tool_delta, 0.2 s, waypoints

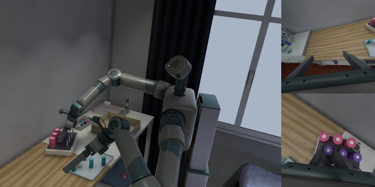R -442 963 1484, -41 91 -4, -11 0 99, 42. L -210 689 891, -68 73 -1, 21 22 95, 128. Base. Camera 1059, 4 36 93, 99 -10 0

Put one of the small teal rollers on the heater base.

R500500500 L500500500500500500500 B500500500
